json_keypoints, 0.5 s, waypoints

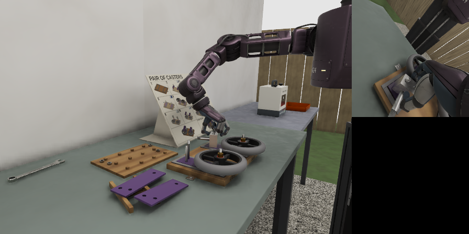R 429 -49 58, 1 -1 -100, -99 16 -1, 23, tips 13 14 91, 14 62 92, 6 37 54, -8 36 48, -18 35 43. Base. Camera 493 803 307, 9 -97 -21, -100 -9 1
{"arm": {"points": [427.4, -47.5, 178.0, 450.0, -52.4, 58.3, 407.4, -45.3, 57.8], "thumb": [13.3, 13.6, 91.4], "index": [13.6, 62.0, 92.0], "middle": [5.6, 36.9, 54.2], "ring": [-8.1, 36.2, 47.7], "little": [-18.4, 35.4, 43.1]}, "base": [0.0, 0.0, 0.000]}

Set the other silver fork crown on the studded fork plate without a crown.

{"arm": {"points": [427.5, -47.6, 179.5, 450.7, -52.5, 59.8, 406.9, -45.2, 59.2], "thumb": [13.3, 13.3, 90.3], "index": [13.8, 64.8, 90.9], "middle": [5.6, 36.3, 62.2], "ring": [-8.1, 33.6, 54.9], "little": [-18.3, 32.8, 48.7]}, "base": [0.1, 0.0, 0.000]}
